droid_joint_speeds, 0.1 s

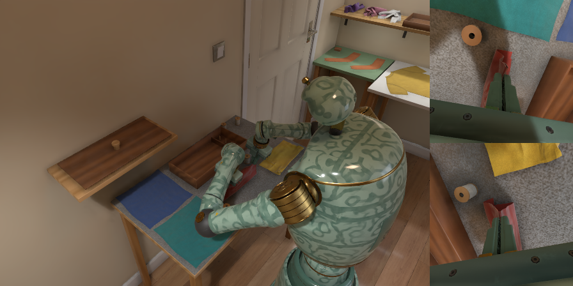R joints 52 27 -56 115 93 -136 25, 456 -117 86, 20 0 -98, -98 -1 -20, 2. L joints 58 25 -63 112 94 -132 28, 456 92 87, 19 0 -98, 98 -1 19, 2. Torso joints 276. Base. Camera -168 816 1106, 53 -57 -63, -75 -67 -3

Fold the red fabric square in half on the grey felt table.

[-0.37, 0.09, -0.07, 0.35, -0.68, 0.23, -0.06, 0.99, -0.34, 0.11, -0.10, 0.37, -0.63, 0.16, 0.02, 0.96, 0.000, 0.000, 0.000, 0.00]
